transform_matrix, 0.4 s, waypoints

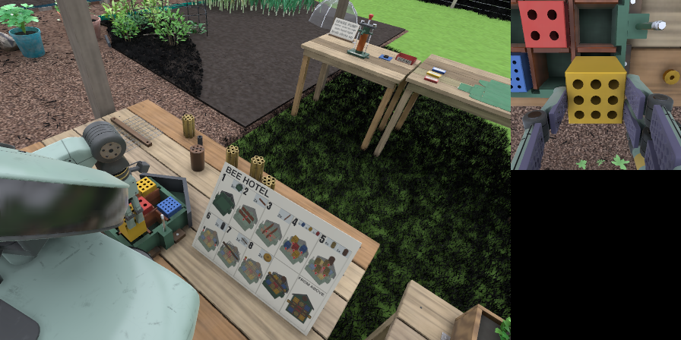R 428 194 170, 0 0 -100, -26 -96 0, 54. Base. Camera 96 -261 821, 69 23 -68, 40 -91 10
matrix: 0.965 -0.264 0.002 0.428 -0.264 -0.965 0.004 0.194 0.001 -0.004 -1.000 0.170; gripper: 0.054
base: 0.000 0.000 0.000

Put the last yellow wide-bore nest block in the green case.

matrix: 0.965 -0.264 -0.006 0.429 -0.264 -0.965 0.001 0.195 -0.006 0.001 -1.000 0.150; gripper: 0.049
